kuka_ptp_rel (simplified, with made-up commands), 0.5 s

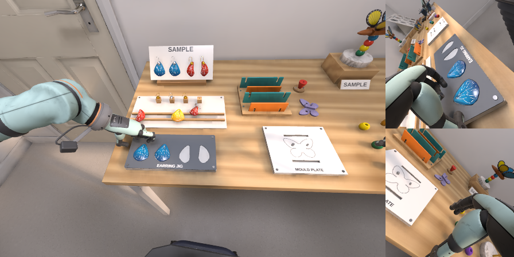R joints -16 86 41 136 95 -82 66, 418 -373 92, 0 0 -100, 100 0 0, 81, tips 13 -10 103, 18 89 104, 3 90 105. L joints 46 86 -30 128 118 -64 -7, 426 215 36, 0 0 -100, -30 95 0, 33, tips 13 -8 91, 13 -69 91, 5 -37 62. Torso joints 131. Base. Head 9 38. Camera 222 13 425, 58 12 -81, 14 -99 -4

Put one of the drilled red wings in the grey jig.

R: PTP_REL {A1 -0.11, A2 -0.22, A3 0.25, A4 0.14, A5 0.07, A6 -0.17, A7 -0.03}
L: PTP_REL {A1 12.90, A2 -12.52, A3 -4.53, A4 -27.70, A5 15.22, A6 -21.11, A7 -17.97}
L: GRIP(30.9)
L: SET_thumb({thumb_x 0.4, thumb_y -0.9, thumb_z 0.0})
